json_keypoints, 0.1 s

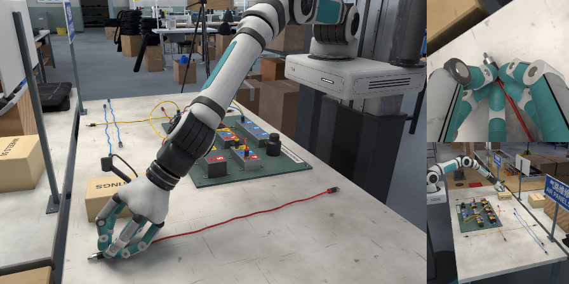R 803 386 20, 64 5 -76, -76 -5 -65, 12, tips 0 -14 146, 14 -4 146, 9 11 147, -9 11 147, -14 -5 147. Base. Camera 791 914 437, -31 -87 -39, -94 34 0
{"arm": {"points": [725.4, 380.4, 111.9, 814.9, 387.0, 30.7, 790.2, 385.2, 9.8], "thumb": [0.0, -14.0, 146.2], "index": [13.7, -4.3, 146.5], "middle": [9.2, 10.9, 146.6], "ring": [-9.1, 11.0, 146.6], "little": [-13.6, -4.7, 146.8]}, "base": [0.0, 0.0, 0.000]}

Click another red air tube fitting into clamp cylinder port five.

{"arm": {"points": [722.8, 380.2, 109.8, 807.7, 386.4, 24.7, 792.5, 385.3, 11.7], "thumb": [0.0, -4.9, 140.8], "index": [0.8, 0.1, 138.1], "middle": [0.2, 0.4, 137.7], "ring": [-0.1, 0.0, 137.7], "little": [-0.2, -0.2, 137.8]}}
